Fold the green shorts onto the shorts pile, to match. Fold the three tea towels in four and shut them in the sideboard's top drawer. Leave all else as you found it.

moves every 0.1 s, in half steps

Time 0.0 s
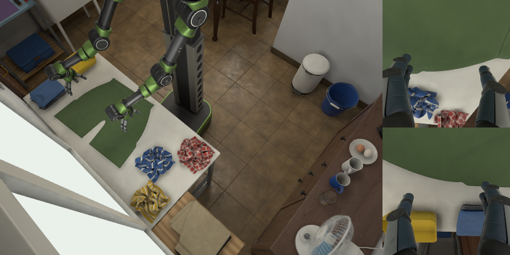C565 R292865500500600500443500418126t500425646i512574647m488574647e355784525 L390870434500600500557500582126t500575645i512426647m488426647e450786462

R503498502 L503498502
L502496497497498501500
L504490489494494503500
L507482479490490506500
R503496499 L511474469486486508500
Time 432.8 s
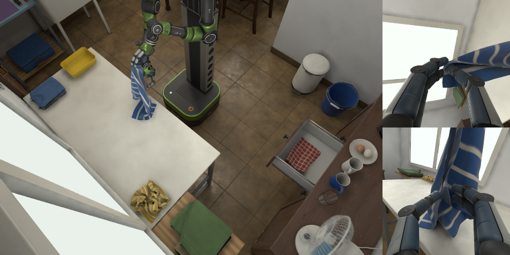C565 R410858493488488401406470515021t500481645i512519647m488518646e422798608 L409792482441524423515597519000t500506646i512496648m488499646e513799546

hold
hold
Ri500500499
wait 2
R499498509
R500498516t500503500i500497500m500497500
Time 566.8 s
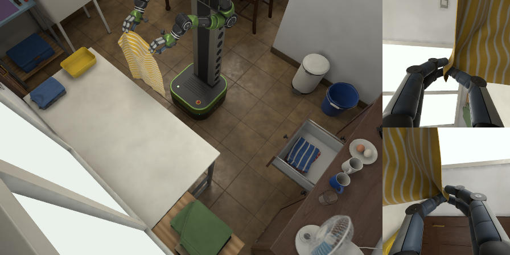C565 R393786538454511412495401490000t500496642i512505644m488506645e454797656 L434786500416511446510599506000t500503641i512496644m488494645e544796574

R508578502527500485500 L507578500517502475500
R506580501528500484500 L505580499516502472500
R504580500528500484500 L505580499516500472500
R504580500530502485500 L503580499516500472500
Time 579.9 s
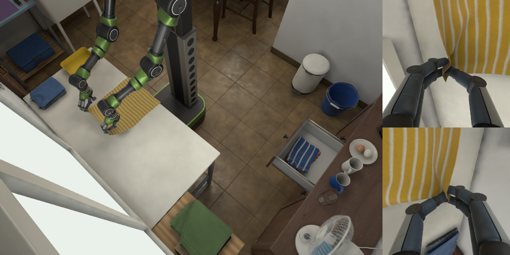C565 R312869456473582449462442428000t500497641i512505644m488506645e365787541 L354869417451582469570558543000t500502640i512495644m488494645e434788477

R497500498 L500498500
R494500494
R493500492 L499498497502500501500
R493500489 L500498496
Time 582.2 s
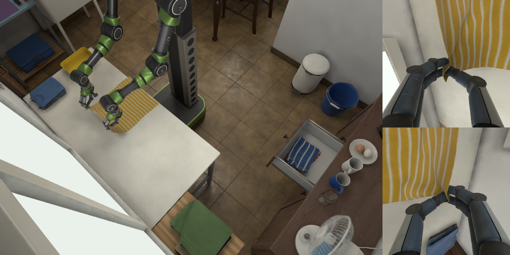C565 R317862460473582450462443427000t500497641i512505644m488506645e370791548 L359862421451582470569557543000t500502640i512495644m488494645e442792483

R548476548 L542476540
R548480548 L543482541
R550486549498500499500 L546486545499500502500
R551488552497500501500 L549488547
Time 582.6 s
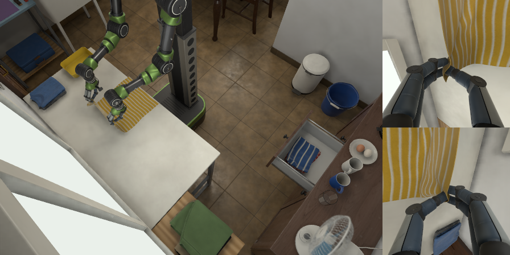C565 R325859468473582450462443428000t500497641i512505644m488506645e377795558 L366859427451582470569558543000t500502640i512495644m488494645e450796489

R552490553496500502500 L553488551496500502500
R554490554496500502500 L554490554
R555492552496500502500 L556492555498500503500
R554494554 L556494555498500503500
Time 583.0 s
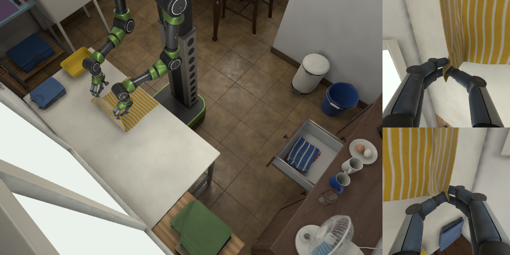C565 R334857477472581448462441429000t500497641i512505644m488506645e384798569 L375857436450581469569559542000t500502640i512495644m488494645e460798498

R553496551496500500500 L556496555498500503500
R552496553495500501500 L554496554498500503500
R552500553 L552500553497500505500
R552504553496500502500 L551504552
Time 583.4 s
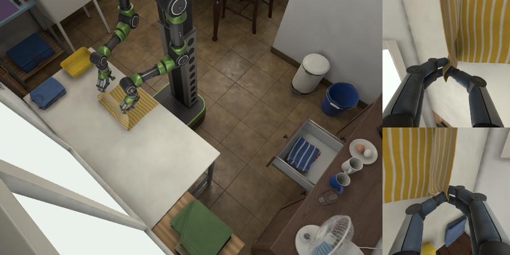C565 R342857485471579446463439430000t500497641i512505644m488506645e390799581 L384857445448579468567561542000t500502640i512495644m488494645e472799506

R551512552496500502500 L551512552497500505500
R551518552495500501500 L552516550497500505500
R552524550494500503500 L552524550497500505500
R551528552 L552528550497500505500
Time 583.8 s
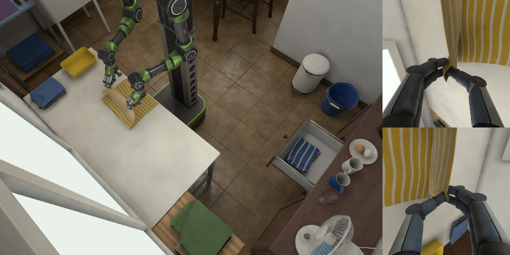C565 R351859494470577444463437432000t500497641i512505644m488506645e395798592 L392859453446577466565564541000t500502640i512495644m488494645e482798513

R549530551496500502500 L549530551
R547532550495500501500 L549532551497500505500
R547532550495498501500 L547532550
R546534549495500501500 L547534547497502505500
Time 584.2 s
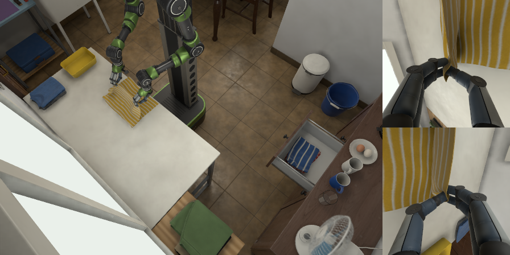C565 R359865502469575442464434434000t500497641i512505644m488506645e397796603 L400864462444575465564566540000t500502640i512495644m488494645e493795518

R544534548496500502500 L545534546
R542538547496500502500 L545538546497500505500
R540540546496500502500 L543540545
R539544545495498501500 L541544544498500503500
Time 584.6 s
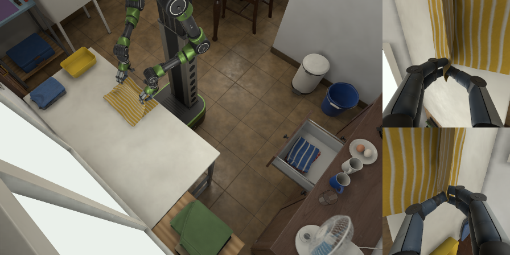C565 R366871510468573440465432435000t500497641i512505644m488506645e397793612 L407871470442573464562568539000t500502640i512495644m488494645e501792521

R536544542 L536544542498500503500
R532540537496500502500 L532542537498500503500
R527534529496500502500 L525534528498500503500
R519526523 L520526521
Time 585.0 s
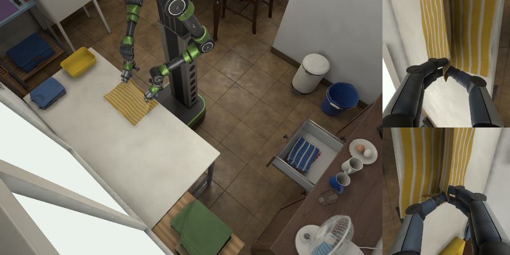C565 R371878516467571438466430437000t500497641i512505644m488506645e395791617 L413878476441572463561570538000t500502640i512495644m488494645e507790520

R513518514 L511516513
R505508507
hold
L502500501
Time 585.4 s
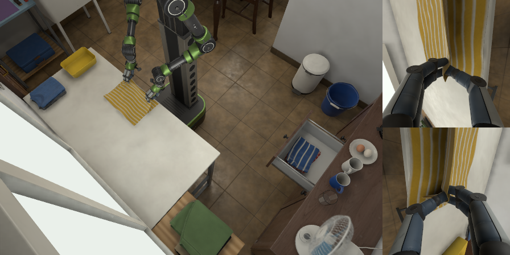C565 R373880518467571438467430437000t500497641i512505644m488506645e394791619 L414880478440571463560570538000t500502640i512495644m488494645e509789520

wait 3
L500500500
R499500497 L498500499
hold
hold
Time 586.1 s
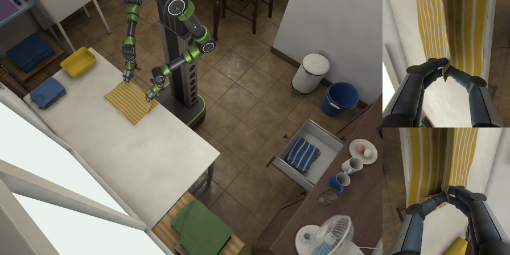C565 R373880517467571438467430437000t500497641i512505644m488506645e394791618 L414880477440571463560570538000t500502640i512495644m488494645e509789520

hold
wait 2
R501500503502500504500 L501500503
R501500505506500506500 L500500504
R501500510508500509500 L499502509
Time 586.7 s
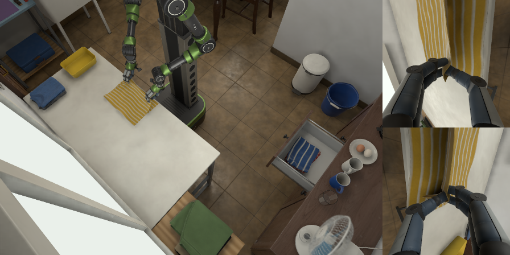C565 R373880518465571439468430436000t500497641i512505644m488506645e393791618 L414880478440571463560570538000t500502640i512495644m488494645e509789519

R500500512513500514500 L498502511
R501500514516500516500 L499502513499500502500
R501500514517500519500 L500502516
R502500517519500520500 L499504518
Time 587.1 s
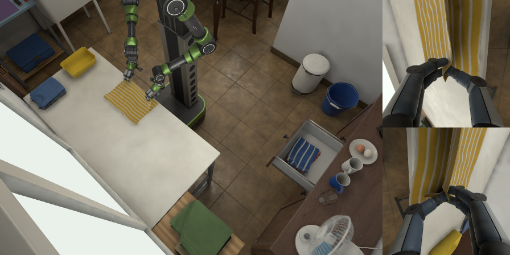C565 R373880520459573445475433430000t500497641i512505644m488506645e389792617 L414880480440571463560571537000t500502641i512495644m488494645e510789517

R502500517519500520500 L499506518
R502502517519500520500 L499506518
R503506515519500520500 L500506516
R503508515519500520500 L500508516
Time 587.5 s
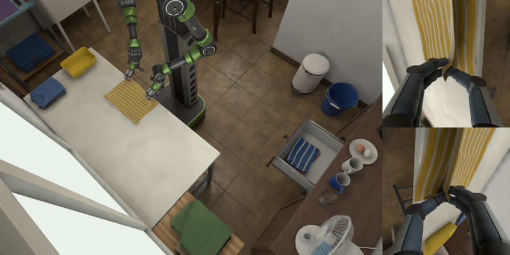C565 R373881523450573453482438423000t500497641i512505644m488506645e385793614 L414881483440571462560571537000t500502641i512495644m488494645e511789514

R502510513517500519500 L499508513
R501508510513500514500 L498508511
R500506507510500510500 L499506509
hold
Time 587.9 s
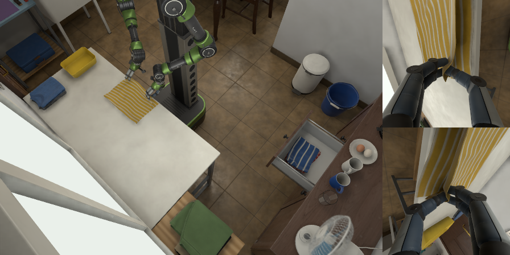C565 R373882525444572458487443419000t500497641i512505644m488506645e383794609 L414883485440571462560571537000t500502641i512495644m488494645e511789511

hold
R501500503
hold
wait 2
R502502501 L502502501
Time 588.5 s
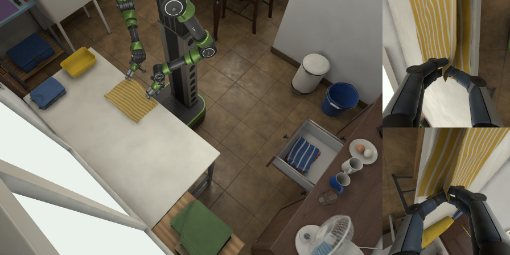C565 R373882525444572459487444418000t500497641i512505644m488506645e382794609 L414883485440571463560571537000t500502641i512495644m488494645e511789511

R502506501500502500500 L503504502
R503510502499502502500 L506508501500498500500
R505514503499504502500 L506510501
R510516503 L509514501500496500500
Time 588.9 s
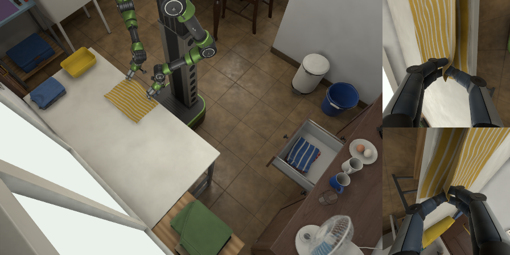C565 R373884526443571460486443419000t500497641i512505644m488506645e382795608 L414884485440571462560571538000t500502641i512495644m488494645e511789511

R510516503499504502500 L509516501500496500500
R512516500497504498500 L512516500500494500500
R512516500495504497500 L511514497500494500500
R514516496492504493500 L514514496
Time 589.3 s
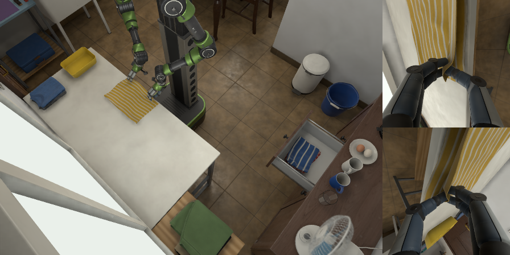C565 R375887526442571460484442420000t500497641i512505644m488506645e382795606 L416887485441571460558571540000t500502641i512495644m488494645e511789510

R514514496492504493500 L515514495500496500500
R515514495491504492500 L515514495500496500500
R515514495489504491500 L513514494500494500500
R515512495486504488500 L513512494
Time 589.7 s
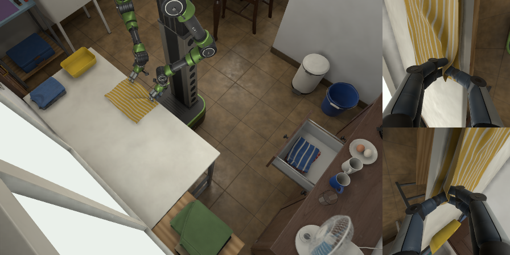C565 R378889525444571457479438424000t500497641i512505644m488506645e381795606 L419889484442571459557571541000t500502641i512495644m488494645e511789511

R511510497486504488500 L512510495498496499500
R508508498488502489500 L509508496
R506506497492502491500 L506506497500498500500
hold
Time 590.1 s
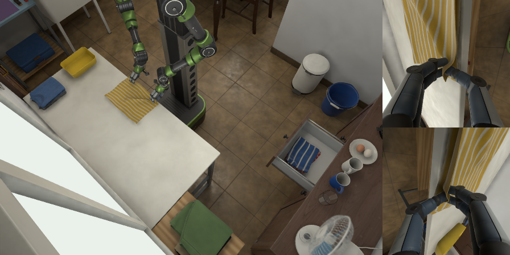C565 R379890524448572453474435429000t500497641i512505644m488506645e381795608 L420890483443570458557571542000t500502641i512495644m488494645e511789512

L503502499
R500500500498500499500
hold
hold
hold
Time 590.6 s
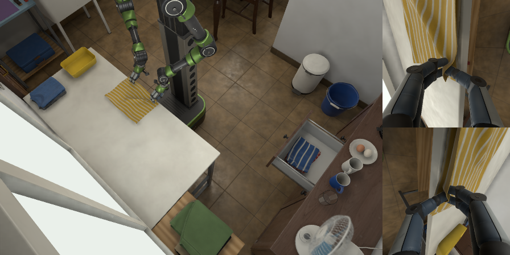C565 R379891524449572453474434429000t500497641i512505644m488506645e381794608 L420891483443571458557571542000t500502641i512495644m488494645e511789512

hold
L500498500
R497496501t500514493i500488495m500487494 L497496498t500488494i500512495m500513494
R493494500t500503499i500497499m500496498 L495492497t500499500i500503499m500504498
R492492498t500489503i500508501m500508501 L493490496t500512504i500491501m500492501
R495492497t500488504i500508502m500508502 L495490497t500513505i500491502m500492502
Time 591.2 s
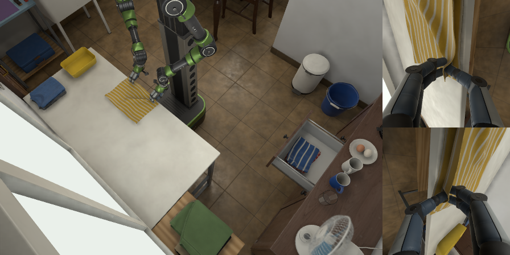C565 R378890524449572453474434429000t500492643i512509645m488509645e382794609 L419890482443571458557571542000t500507643i512491645m488491645e511789513

R504492500t500481504i500515502m500515502 L503492502t500521504i500484501m500485501
R514492508t500492502i500507501m500507501 L514492508t500509502i500493501m500494501
R522494515t500491500i500509500m500509500 L522494515t500509500i500491500m500491500
R526494519t500497500i500503500m500503500 L526494519t500504500i500496500m500496500
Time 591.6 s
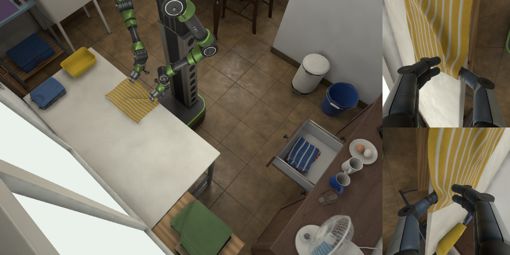C565 R381888525449572453474434429024t500479646i512520646m488520647e380794609 L422888484443571458557571542024t500521645i512480646m488480646e513788512

R529494521t500493500i500507500m500507500 L526494522t500507500i500493500m500493500
R527494520 L527494520m500495500
R519496515 L519496515
hold
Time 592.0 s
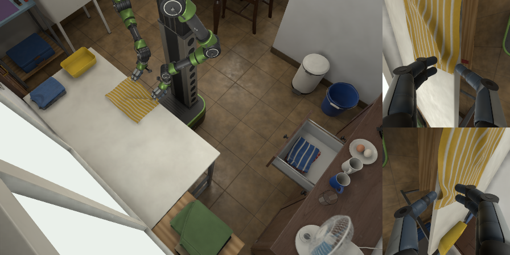C565 R385888528449571453474434429035t500473646i512525646m488525647e376793609 L426888487443571458557571542035t500527646i512475646m488475647e517786508

Ri500501500m500501500
hold
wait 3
R500496500i500501500m500501500 L500498500t500501500i500499500m500499500
R498486503t500499500i500502500m500502500 L500490500
